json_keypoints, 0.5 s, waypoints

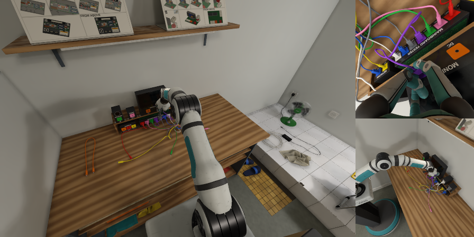R 866 -81 153, 47 4 -88, 88 0 47, 37, tips 0 28 100, 8 -4 147, 17 16 146, -15 24 146, -11 -2 146. Base. Camera 18 152 866, 67 -30 -68, -41 -91 0
{"arm": {"points": [809.8, -85.6, 258.9, 841.2, -80.6, 139.8, 891.2, -80.8, 166.4], "thumb": [0.0, 28.0, 100.1], "index": [8.2, -4.0, 147.1], "middle": [17.1, 15.5, 146.5], "ring": [-14.9, 23.7, 146.1], "little": [-11.3, -2.3, 146.4]}, "base": [0.0, 0.0, 0.000]}

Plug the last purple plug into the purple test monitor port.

{"arm": {"points": [816.9, -84.2, 260.6, 850.4, -79.1, 142.5, 897.2, -79.3, 167.7], "thumb": [0.0, 28.0, 99.6], "index": [8.3, 1.6, 146.2], "middle": [15.1, 14.3, 145.7], "ring": [-12.6, 22.4, 145.1], "little": [-9.2, -3.0, 146.4]}}
